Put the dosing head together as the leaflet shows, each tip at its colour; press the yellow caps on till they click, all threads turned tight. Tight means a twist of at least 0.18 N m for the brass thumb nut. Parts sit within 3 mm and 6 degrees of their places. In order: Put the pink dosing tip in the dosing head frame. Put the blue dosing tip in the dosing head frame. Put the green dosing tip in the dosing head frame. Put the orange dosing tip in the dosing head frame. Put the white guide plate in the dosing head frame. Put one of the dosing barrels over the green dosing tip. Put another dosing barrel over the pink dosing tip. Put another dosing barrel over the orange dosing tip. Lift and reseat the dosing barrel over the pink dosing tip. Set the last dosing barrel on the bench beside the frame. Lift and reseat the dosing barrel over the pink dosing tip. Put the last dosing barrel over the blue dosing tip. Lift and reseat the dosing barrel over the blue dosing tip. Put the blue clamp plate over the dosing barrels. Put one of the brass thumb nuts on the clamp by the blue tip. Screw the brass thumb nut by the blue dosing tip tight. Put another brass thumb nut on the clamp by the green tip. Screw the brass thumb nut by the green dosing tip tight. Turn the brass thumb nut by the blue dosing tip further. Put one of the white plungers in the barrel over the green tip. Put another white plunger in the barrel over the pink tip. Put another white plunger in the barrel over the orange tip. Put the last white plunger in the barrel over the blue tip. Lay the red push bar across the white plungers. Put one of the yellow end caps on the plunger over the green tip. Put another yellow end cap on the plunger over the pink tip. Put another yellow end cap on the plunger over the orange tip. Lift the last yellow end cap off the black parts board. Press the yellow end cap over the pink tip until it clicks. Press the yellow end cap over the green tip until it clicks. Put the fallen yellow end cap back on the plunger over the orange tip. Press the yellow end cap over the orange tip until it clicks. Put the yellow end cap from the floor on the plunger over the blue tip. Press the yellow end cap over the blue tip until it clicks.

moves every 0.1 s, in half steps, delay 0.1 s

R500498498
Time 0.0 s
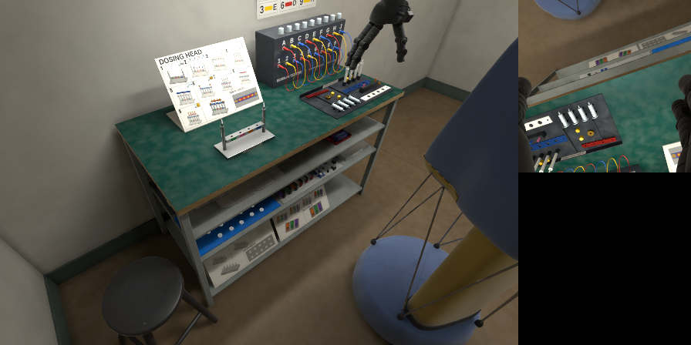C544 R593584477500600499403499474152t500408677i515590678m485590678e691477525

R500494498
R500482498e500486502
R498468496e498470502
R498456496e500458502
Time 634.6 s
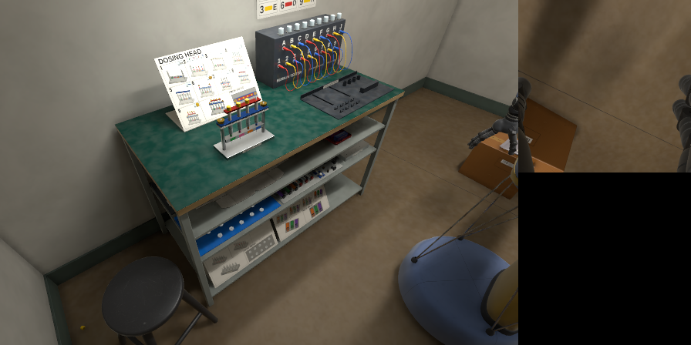C544 R802722540500600500407500536152t500408676i515590678m485591678e890569543

R498458498e502460498
R498458498e502460498
R498454500e502456498
R500452498e502452498
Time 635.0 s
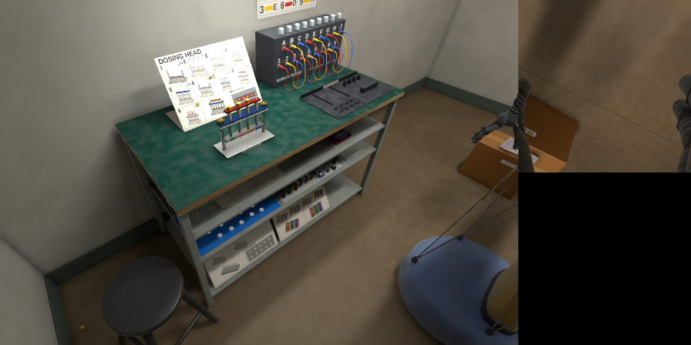C544 R802713540500600500407500536152t500408676i515590678m485591678e890559544

R500454498e500454498
R500460498e500458500
R500466498e498460502
R500472498e498466502
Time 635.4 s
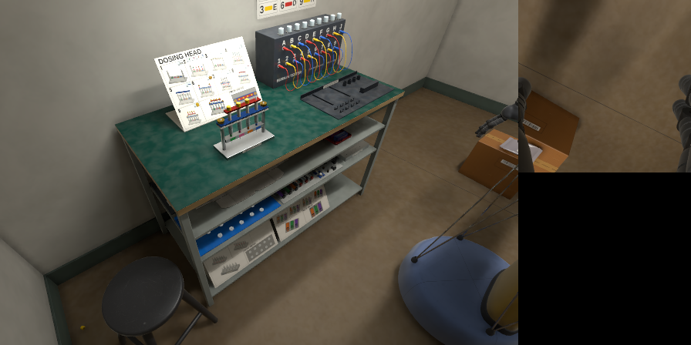C544 R802704539500600500407500536152t500408676i515590678m485591678e889550544

R500478498e500476500
R500484498e502486496
Re504492498
hold
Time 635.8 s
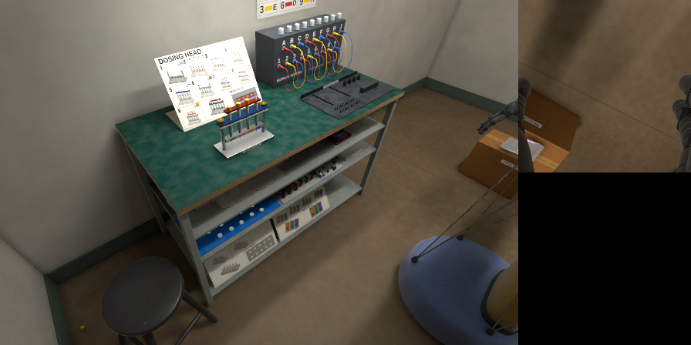C544 R802701539500600500407500536152t500408676i515590678m485591678e889547545

hold
hold
B501502504
B502509515
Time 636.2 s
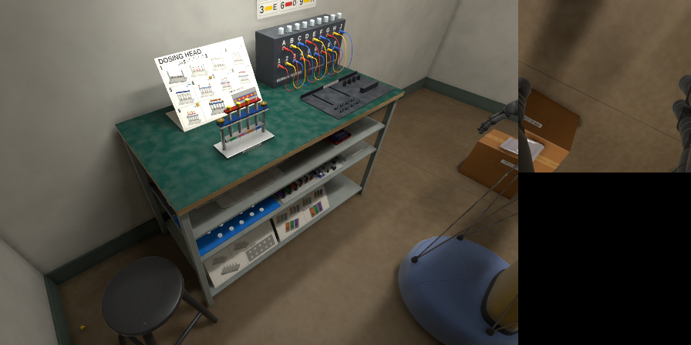C544 R802700540500600500406500535152t500408676i515590678m485591678e888547545

B504518528
B506527540
R494494498 B507534550
B508540559
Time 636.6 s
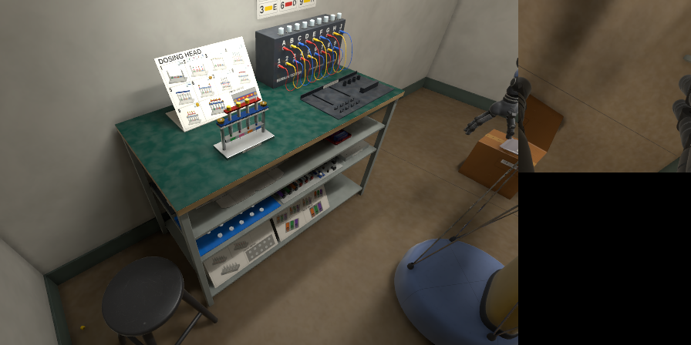C544 R775700539500600500403500524152t500408676i515590678m485591678e860547554

B508544567
B509548573
B509549574
B509548573
